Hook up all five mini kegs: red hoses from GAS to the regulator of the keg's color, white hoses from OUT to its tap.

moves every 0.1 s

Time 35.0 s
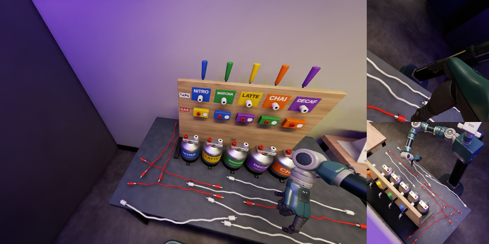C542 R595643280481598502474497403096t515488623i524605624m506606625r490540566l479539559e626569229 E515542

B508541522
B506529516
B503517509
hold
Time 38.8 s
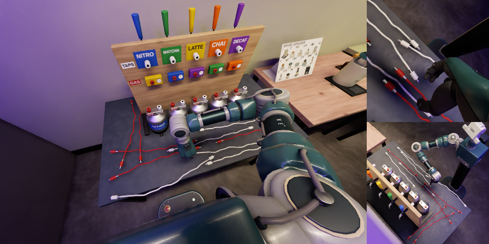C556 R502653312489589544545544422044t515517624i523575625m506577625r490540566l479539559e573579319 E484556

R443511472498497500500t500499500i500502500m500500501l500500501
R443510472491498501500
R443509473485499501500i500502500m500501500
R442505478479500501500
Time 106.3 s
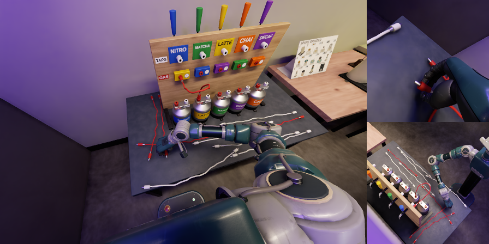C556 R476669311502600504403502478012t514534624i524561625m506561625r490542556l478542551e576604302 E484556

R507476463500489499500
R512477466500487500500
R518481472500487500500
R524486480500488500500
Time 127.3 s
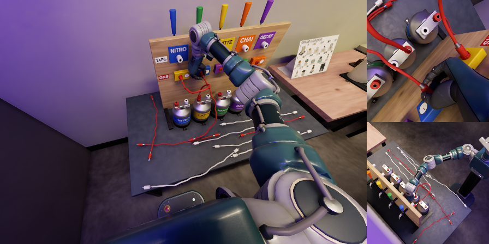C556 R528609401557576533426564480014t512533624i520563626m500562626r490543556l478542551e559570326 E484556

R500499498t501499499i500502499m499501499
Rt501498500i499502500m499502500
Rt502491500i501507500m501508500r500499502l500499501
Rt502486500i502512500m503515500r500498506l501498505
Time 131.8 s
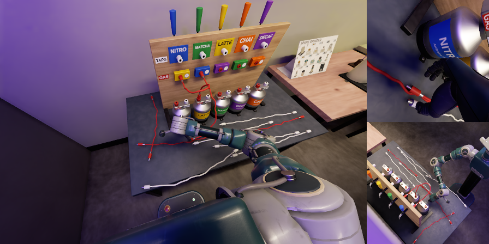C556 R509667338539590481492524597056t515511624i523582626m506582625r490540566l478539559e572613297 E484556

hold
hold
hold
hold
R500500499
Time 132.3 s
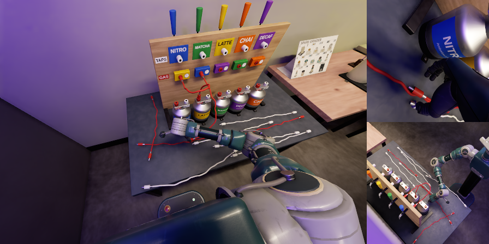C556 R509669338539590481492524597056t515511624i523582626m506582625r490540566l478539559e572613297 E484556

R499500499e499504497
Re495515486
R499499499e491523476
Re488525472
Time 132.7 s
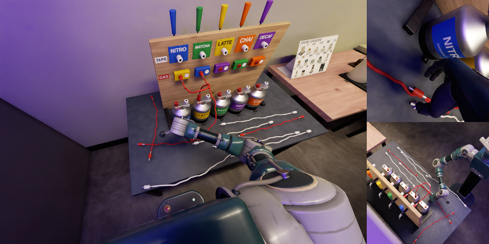C556 R509668338539590481492524597056t515511624i523582626m506582625r490540566l478539559e569619291 E484556

Re485524471
Re482523470
R500499499501500499500e479521470
Re477520470
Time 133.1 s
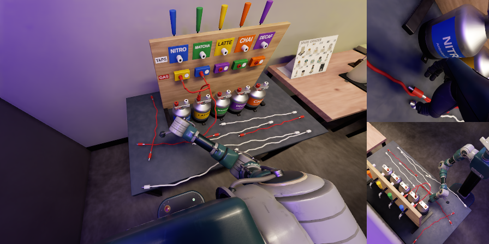C556 R509668338539590481492524597056t515511624i523582626m506582625r490540566l478539559e562629278 E484556

Re474518470
R499500500e471516471
Re478510479
R500500499
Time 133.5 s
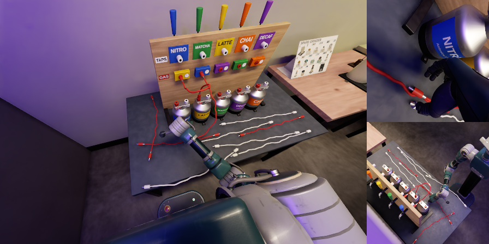C556 R510668338539590481492524597056t515511624i523582626m506582625r490540566l478539559e551635267 E484556

hold
hold
hold
R506501498503500506500t500503500i500498500m500498500
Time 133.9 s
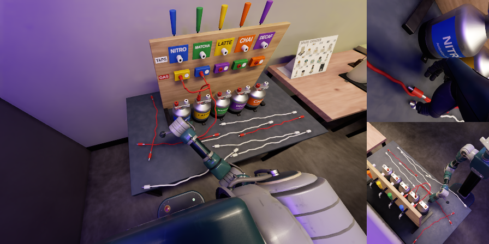C556 R510669338538591482491523597056t515511624i523582626m506582625r490540566l478539559e551636266 E484556

R513503497505500511500t500508500i500493500m500492500
R516504496506499513500t500512500i500488500m500488500
R515504497506499514500t500512500i500488500m500488500
R515505497506499514500t500510500i500488500m500489500
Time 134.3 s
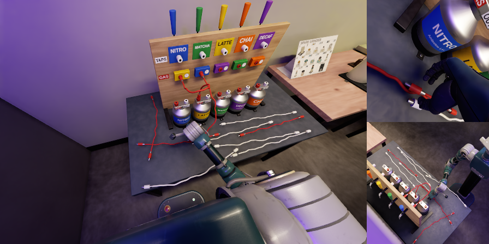C556 R515671338522597490487513598035t515521624i523572626m506571625r490540566l478539559e561635257 E484556

R515505497506499513500t500508500i500494500m500495500
R516504497506499513500t500502500i500496500m500496500
R515505497506500512500t500503500
R509508498504500508500t500503499i500496499m500496499r500500499
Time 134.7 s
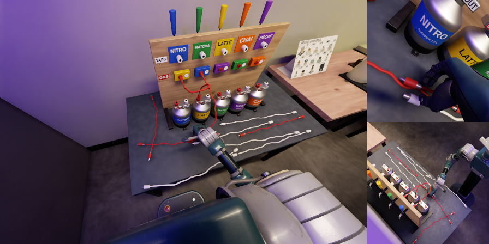C556 R522673337501600500485501599021t515528624i523565626m506564625r490540566l478539559e572632246 E484556

R502511499t500501500i500499500m500499500r500501500
R499513499t499499501
R499514498
Rm500501500
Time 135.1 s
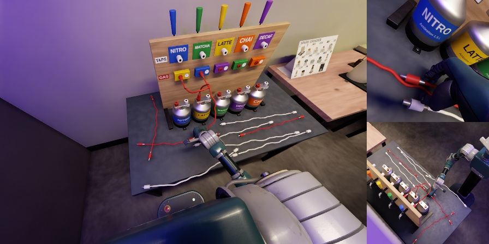C556 R522678337500600500485500599019t515530624i523564626m506564625r490541566l478539559e572632244 E484556

hold
Rr500499500
Rt500499500
hold
Rt500503500i500496500m500497500
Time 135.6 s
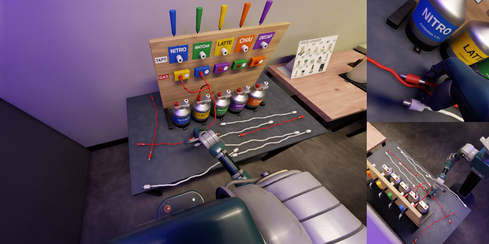C556 R522678337500600500485500599019t515530624i523564626m506564625r490540566l478539559e572632244 E484556

Rt500505500i500494500m500495500
Ri500494500m500495500
Rt500506500i500495500m500495500
Rt500503500i500498500m500499500
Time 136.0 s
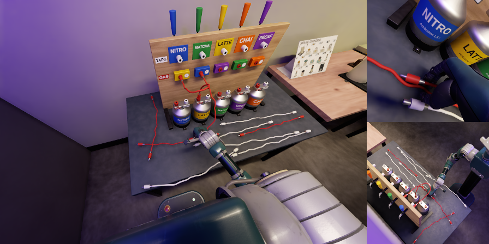C556 R522678337500600500485500599011t515532625i523558626m506559625r490540566l478539559e572632244 E484556

Rt502517495i499491497m500493497r500501498l501500499
Rt503530488i497485494m499487494r500500497l501500497
Rt503527488m499487494r500500497
Rt502518493i498490496m500493497r500500497l501500497
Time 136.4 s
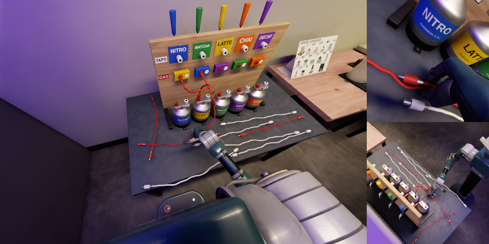C556 R522678337500600500485500599001t514538624i523555625m506554624r490540564l479539557e572632244 E484556

Rt502510497i500494498m500497499r500500497l501500498
Rt501508497m500498499r500500497l500500498
Rt501506498i500495499m500498499r500500497l500500498
Rt500505498i500496499m500499499r500500497l500500498
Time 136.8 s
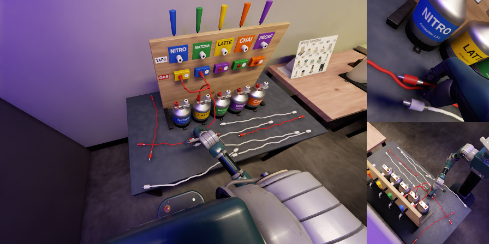C556 R522678337500600500485500599002t515538624i524554625m506555624r491540560l479539554e572632244 E484556

Rt500504499i500497499m500499500r499501499l500501499
Rt500503499i499498499r499502500l500501500
Rm500500501r499501502l500500502
Rt500502500i499499500
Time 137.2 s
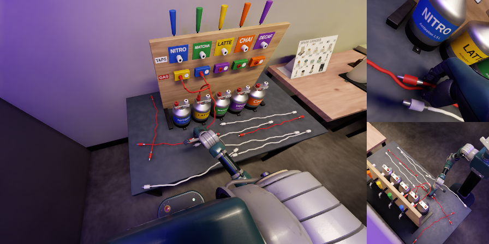C556 R522678337500600500485500599002t515537624i524554625m506555625r490541559l479540553e572632244 E484556

Rr500500502l500499502
Rr500500502l500500502
Rr500500502
Rr500500502
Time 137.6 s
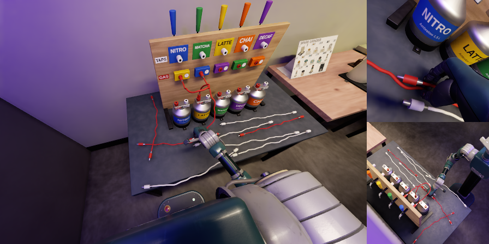C556 R522678337500600500485500599002t515537625i523554626m506555625r490541563l478540556e572632244 E484556

R499498499l501500501
R499493500r500500501
R499487503l501499501
R498484506r500500501
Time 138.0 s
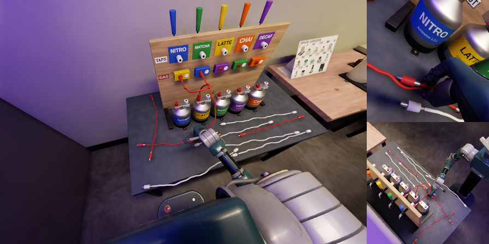C556 R522674338500600500485500599003t515537625i523554626m506555625r490541564l479539558e573632245 E484556

R497488510l500500501
R497495514
R498503513
R498509508
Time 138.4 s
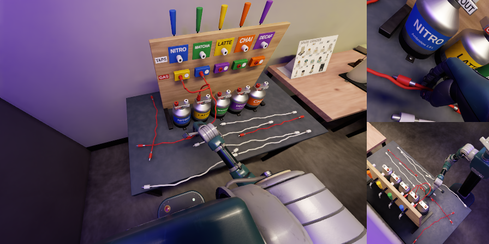C556 R521673343500600500485500599002t515537625i523554626m506555625r490541564l479539558e571632250 E484556

R498512504
R499511501
R499506499
hold
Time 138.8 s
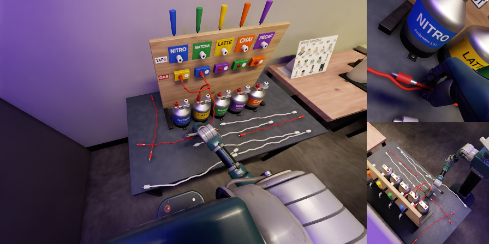C556 R521677344500600500485500599002t515537625i523554626m506555625r490541564l479539558e570633251 E484556

R500500499
hold
hold
hold
hold
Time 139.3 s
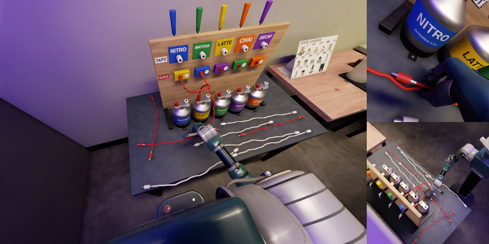C556 R521677344500600500485500599002t515537625i523554626m506555625r490541564l479539558e570633251 E484556

R499500500
hold
hold
hold
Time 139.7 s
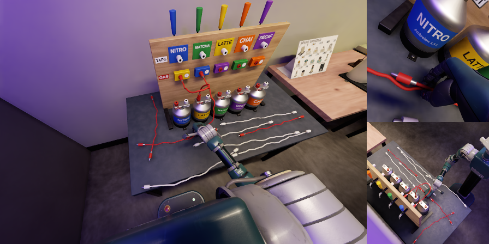C556 R521677345500600500485500599002t515537625i523554626m506555625r490541564l479539558e570633251 E484556

Rt500501500i500499500m500501500
Rt500493501i501507501m500508501r500500501l500500501
Rt500484500i501516500m500518500
Rt500480500i500521500m500520500
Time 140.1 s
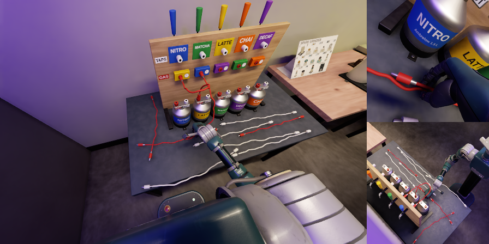C556 R521677345500600500485500599015t515531625i524560626m506563626r490541565l478539559e570633251 E484556

Rt500485499i500517499m500515499
Rm500507500r500499501
R500499499
hold
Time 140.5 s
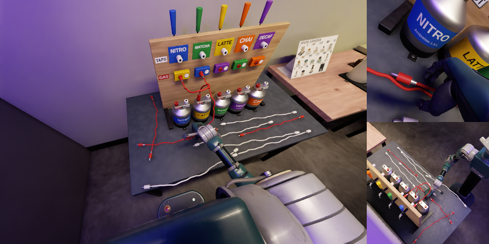C556 R521677345500600500485500599045t515517624i524577625m506577625r490540566l478539559e570633251 E484556

hold
hold
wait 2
R499496499
R499489499
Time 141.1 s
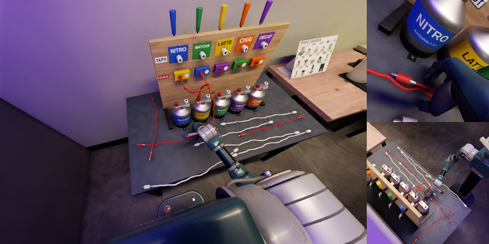C556 R521676344500600500485500599046t515516624i524577625m506577625r490540566l478539559e570633251 E484556

R499482499
R500480499
R499483500
R499491500
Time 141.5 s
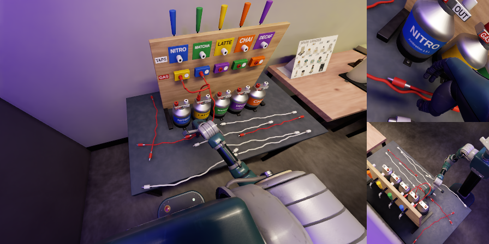C556 R521669345500600500485500599046t515516624i524577625m506577625r490540566l478539559e571632252 E484556

hold
hold
R500492499
R499484499
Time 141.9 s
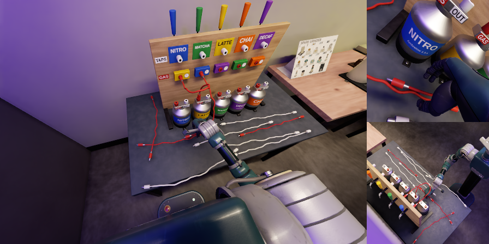C556 R521666345500600500485500599046t515516624i524577625m506577625r490540566l478539559e571632253 E484556

R495484498
R490490498
R482501497499500499500
R478511497499500498500
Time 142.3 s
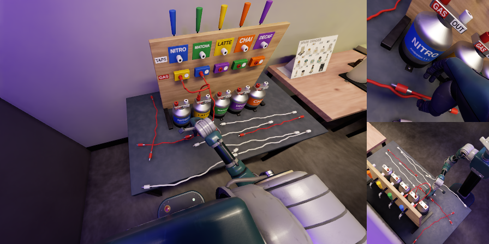C556 R515665344501600499485501599046t515516624i524577625m506577625r490540566l478539559e568633255 E484556

R484515497
R492512498
R498507499
R499502499
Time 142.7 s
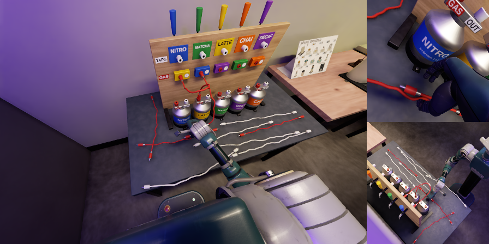C556 R512669344502600499485501599046t515516624i524577625m506577625r490540566l478539559e565634255 E484556

hold
hold
R492495496
R486491494
R486491494501497498500
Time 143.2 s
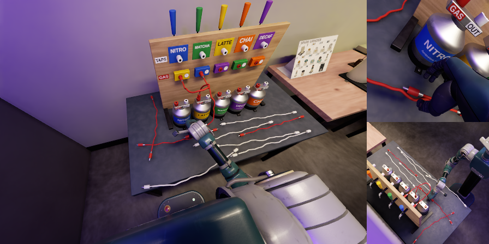C556 R509667343502600499485501599046t515516624i524577625m506577625r490540566l478539559e562635255 E484556

R490496496501494497500
R495503498501492496500
R498508499501491496500
R499506499500494498500
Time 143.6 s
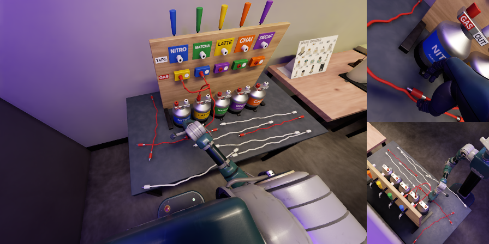C556 R507668342507600501476501597046t515516624i524577625m506577625r490540566l478539559e564634256 E484556

hold
R500500499
hold
R500501499501500499500t500504500i500497500m500497500
R501509498501500496500t500509500i500491500m500491500
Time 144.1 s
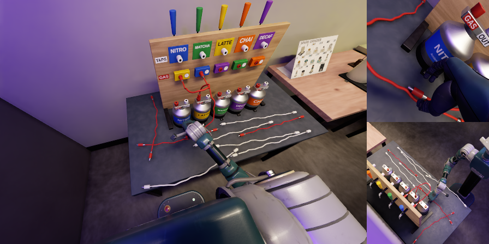C556 R507669342508600501472502596046t515516624i524577625m506577625r490540566l478539559e564634257 E484556

R501517498502501494500t500502500i500497500m500497500
R500517498t501512498i499495499m500495498r500501498l501500499
R500513498501500498500t500501500i500497500m500497500r500501500l501500500
R500507499t500503500i500495500m500495500
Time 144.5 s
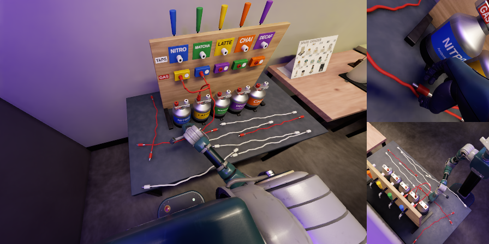C556 R508676342514599503473501596028t516527623i524570625m506570624r490540565l479539559e563635255 E484556

Rt499501501r500500501
R499502499i500497500m500497500
R500503499t501514497i499493499m500493498r500500498l500500499
R500503499t500501500i500499500m500499500r500499500l500499500
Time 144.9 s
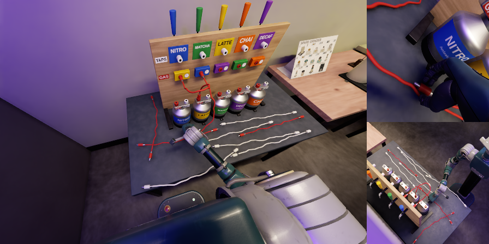C556 R508677342514599503473501596022t514528624i524565625m506565625r490540566l479539559e563635255 E484556

Rt501509498i499496499m500496499r500500499
Rt501497501i500502500m500503501r500500501l500500501
Rt501497501m500502501
Rt501496501i501502501
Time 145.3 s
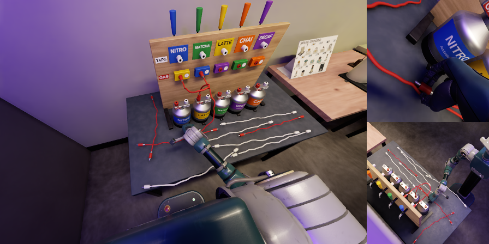C556 R508677342514599503473501596019t515530624i523565625m506565625r490540566l479539560e563635255 E484556

Rt501496501
Rt501496501
R500502499
R500503499
Rt501496502
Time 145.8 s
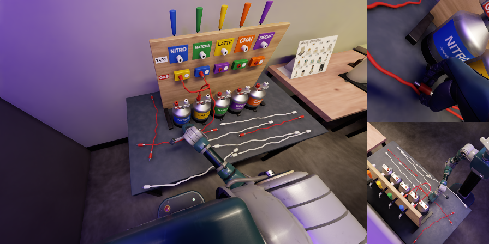C556 R508677342514599503473501596021t515529624i524566626m506565625r490540566l479539560e563635255 E484556

hold
Rt501496501
Rt501495501
Rt501502500i500496500m500497500
R500504498t501505500i500494500m500495500
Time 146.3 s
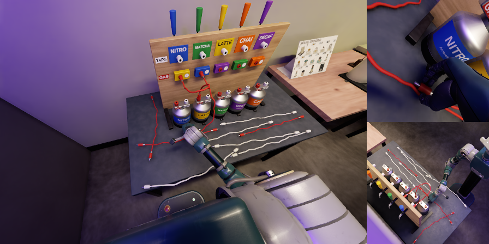C556 R508677342514599503473501596021t515529625i524565626m506565625r490540566l479539560e563635255 E484556

Ri499493500m500495500
Rt501501500i499494500m500495500
Rt501510497i499493498m500496498r500500499
Rt503525491i498486495m499489495r500500497l500500498
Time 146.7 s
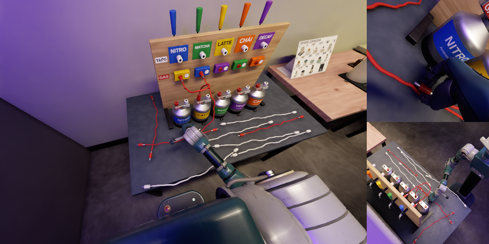C556 R508677342514599503473501596015t514530625i524560627m506560626r490540566l479539560e563635255 E484556

Rt505537483i497481491m499484491l501500497
Rt505535485i497482493m499485493r500500497
Ri496483493m499486493r500500497l501501497
Rt505533486i495485494r500500497
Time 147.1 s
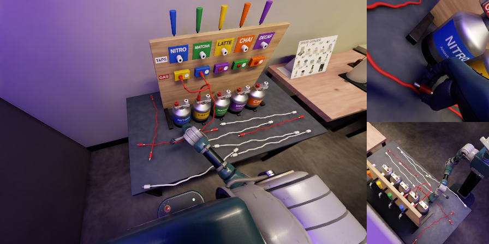C556 R508677342514599503473501596011t514532624i525558626m507559625r490540562l479539556e563635255 E484556

Rt504531487i496485494m499487494r500500497l500500498
Rt504529488i497485494m499488494r500500497l500500498
Rt504528490i498486495m499489495l500500498
Rt504527490r500501497l500501498
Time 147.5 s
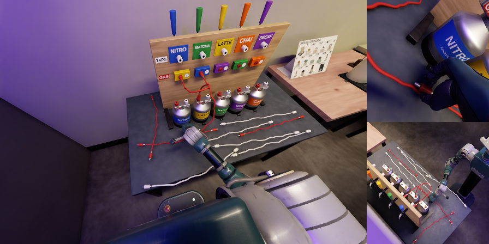C556 R508677342514599503473501596012t514532624i523559626m506559625r490540559l479540554e563635255 E484556

Rt504526490i498487495l500501498
Rt504525491m499490495
R501503500i498487495r499501499l500501499
R500498500t503524492m500490496l500501499
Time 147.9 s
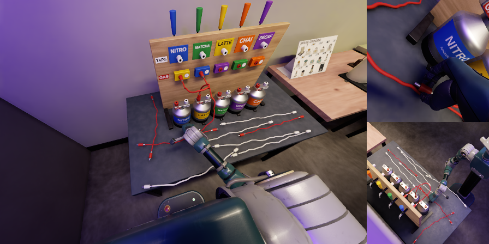C556 R508677342514599503473501596012t514532624i524559626m506559625r490541557l478541552e563635255 E484556

R500492499r499501499
R499483499r500502499
R498476499502501498500t504523492i497488496
R496470498504502494500t504522493i497489496m499491496e496500508
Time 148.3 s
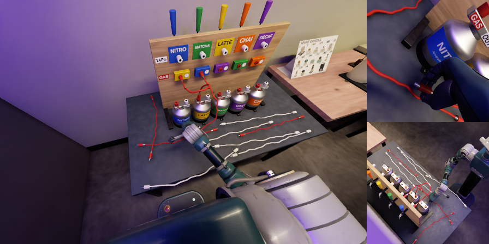C556 R508671342515599504473501596012t514532624i524559626m507559625r490543556l478542551e562635256 E484556

R494467497507502491500t503521493
R492465498510503486500t503520493i498489496
R490465497511503482500m499492496
R485463499511503479500t502519494i498490497
